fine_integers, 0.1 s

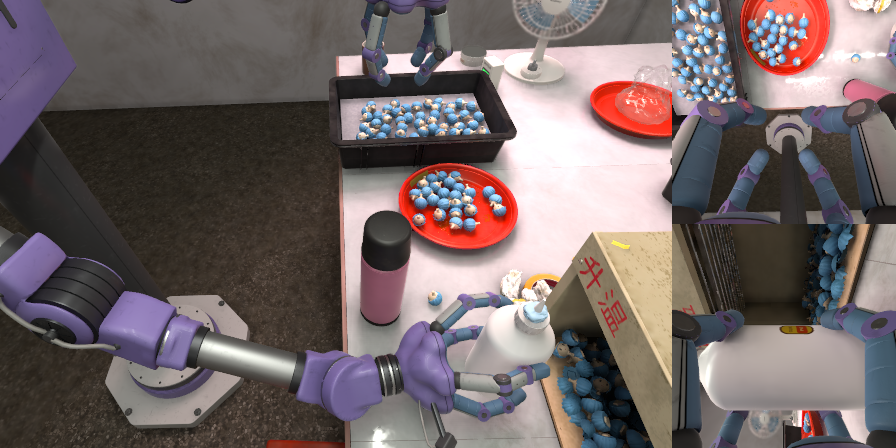R 900 -373 102, 99 17 0, -12 70 -71, 128, tips 0 -75 179, 73 -3 179, -3 72 179, -72 3 179. L 755 25 372, 0 0 -100, 68 -73 0, 65, tips 0 42 179, 42 0 179, 0 -42 179, -42 0 179. Camera 646 -629 730, -2 65 -76, 100 -2 -4
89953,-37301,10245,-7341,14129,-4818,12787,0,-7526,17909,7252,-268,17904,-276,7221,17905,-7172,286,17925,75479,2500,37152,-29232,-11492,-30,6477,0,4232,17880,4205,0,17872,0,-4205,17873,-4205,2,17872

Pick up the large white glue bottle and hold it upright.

89451,-37403,11142,-7400,14090,-4750,11282,0,-6223,17814,5452,311,17704,415,5518,17704,-5376,-451,17725,75474,2493,37155,-29232,-11491,-30,6493,0,4226,17884,4239,1,17926,0,-4239,17926,-4240,2,17926
